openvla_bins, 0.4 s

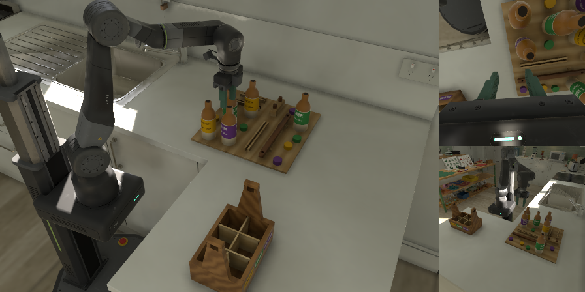R 29 -157 1386, -1 76 66, 55 -55 63, 48. Camera 1924, 0 -76 -65

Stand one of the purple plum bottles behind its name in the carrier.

133 117 162 127 129 127 111
